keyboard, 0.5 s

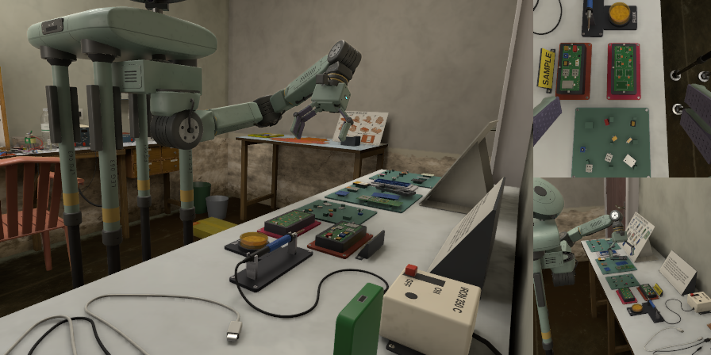R 132 77 882, -31 86 -42, -81 0 59, 120. Base. Camera 289, 1 21 98, 100 -3 0

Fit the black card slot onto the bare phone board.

> d32 f56 w24 i2 l2
